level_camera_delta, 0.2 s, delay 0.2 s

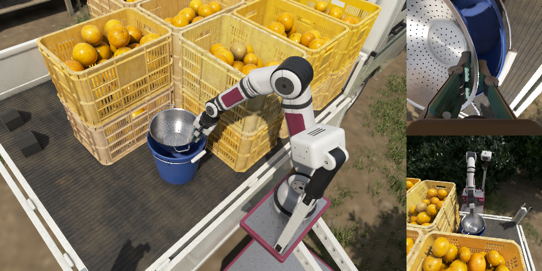R 11 993 883, -30 94 17, 81 35 -48, 9. Camera 1308, 3 74 67, 100 -5 0

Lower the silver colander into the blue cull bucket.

R501549500500500501491
